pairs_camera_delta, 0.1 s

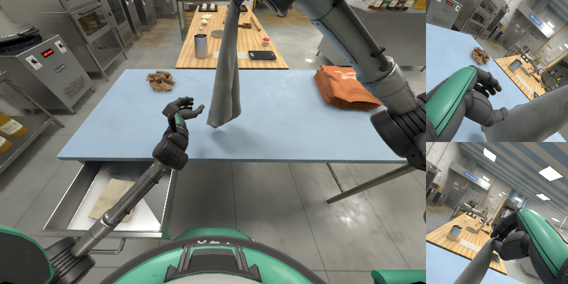R 56 -338 330, -12 -19 97, 4 -98 -18, 0, tips 16 44 122, 21 58 125, 4 55 124, -13 53 122, -28 55 109. L -59 -127 481, 61 -49 62, 78 49 -38, 34, tips 15 -22 124, 21 -71 125, 4 -72 125, -13 -72 122, -27 -74 109. Base. Head 0 48. Camera 1334, 0 -61 -80

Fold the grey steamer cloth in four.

R: position x=+5 y=+1 z=+1 rotation rx=+1.5 ry=+4.8 rz=+3.9 thumb thumb_x=+1 thumb_y=+9 thumb_z=-3 index index_x=-1 index_y=-7 index_z=-3 middle middle_x=+0 middle_y=-2 middle_z=-1 ring ring_x=+0 ring_y=+0 ring_z=+0 little little_x=+0 little_y=+0 little_z=+0 | L: position x=+0 y=+0 z=+0 grip=-1 thumb thumb_x=+0 thumb_y=+0 thumb_z=+0 index index_x=+0 index_y=+0 index_z=+0 middle middle_x=+0 middle_y=+0 middle_z=+0 ring ring_x=+0 ring_y=+0 ring_z=+0 little little_x=+0 little_y=+0 little_z=+0 | base forward=+0 left=+0 turn_left=+0.0
